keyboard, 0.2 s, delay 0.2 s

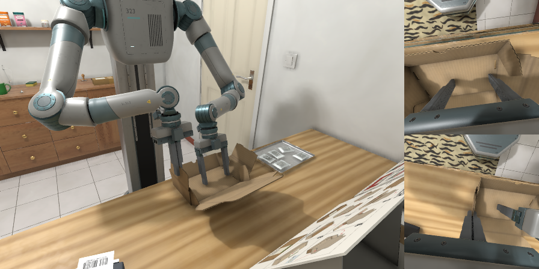R -72 460 630, 13 97 -20, 83 0 56, 2. L 69 550 721, 18 95 -26, 83 0 56, 100. Base. Camera 567, 1 45 89, 100 -2 0

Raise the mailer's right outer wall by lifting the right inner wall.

R> a2 s1 x1 B 0 0 0.1
